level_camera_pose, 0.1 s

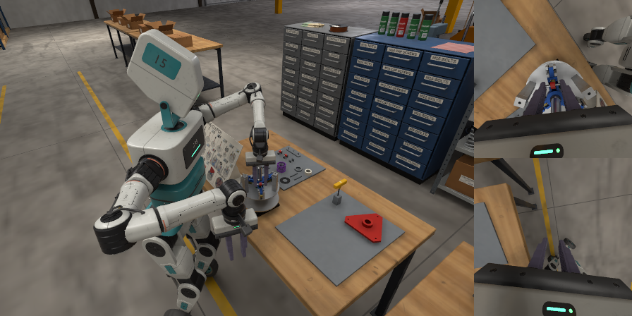R -35 761 577, 0 100 0, -96 0 -27, 30. L 71 834 1023, 1 100 0, -100 1 -5, 37. Base. Camera 1789, -3 56 83, 100 5 0
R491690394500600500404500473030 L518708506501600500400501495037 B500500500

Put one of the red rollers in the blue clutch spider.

L518711506501600500400501495026
